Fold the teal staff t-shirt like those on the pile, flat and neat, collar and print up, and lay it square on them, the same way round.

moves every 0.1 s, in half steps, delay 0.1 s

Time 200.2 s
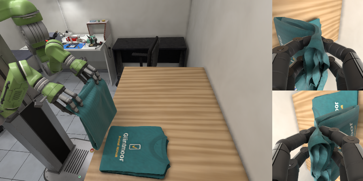C540 R430610364570569483433572516001t518493647i518510648m482513648r482493647e328617371 L441610413570569483567428484002t518504647i518486647m482488647r482506647e356614466

R491500468499496504500 L482502469499496504500
R491500468501496504500 L482500469501496506500
R491500468501498504500 L482500469501498506500
R493502469501498506500 L482502471501498506500r500458467
R493502469501496506500 L482502471501496506500
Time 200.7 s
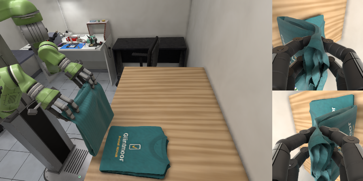C540 R428610355568572485429569514001t518493647i518510648m482513648r482493647e329616372 L437611404567572485571431485002t518504647i518486647m482488647r482506647e358612462

R492500471501496506500 L484502471501496504500
R492502471501496506500 L484502471499496504500
R492502472501496504500 L484504475501496506500
R492502474501496504500 L485504478501496506500
R493504479501496506500 L487504480501496506500
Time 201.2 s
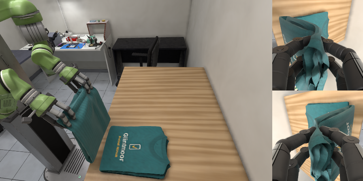C540 R427611347564576489425565512001t518493647i518510648m482513648r482494647e331614371 L433612397564576489575435487002t518504647i518486647m482488647r482506647e361609457

R495504481501496506500 L489502482501496506500
R494504485501496506500 L490504486501496506500
R496506487501496506500 L492506489501496506500
R497498504500500500500 L498498502500500500500
hold
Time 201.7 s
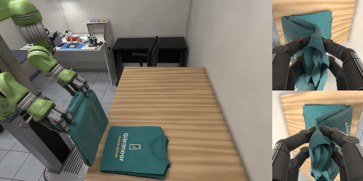C540 R426612344562578491423563511001t518493647i518510648m482513648r482494647e332613371 L432612394562578491577437489002t518504647i518486647m482487647r482506647e362608454

hold
hold
R498498500
hold
hold
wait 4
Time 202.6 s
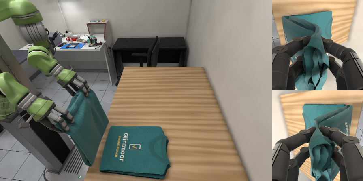C540 R426613344562578492423563511001t518493647i518510648m482513648r482494647e333613371 L432612394562578491577437489002t518504647i518486647m482488647r482506647e362608454

R498504500500500502500 L498506502500500502500
R498510498499500506500e509504497 L498512500501498506500
R498498502500500500500r500543467e500500500 L498498502500500500500
hold
hold
hold
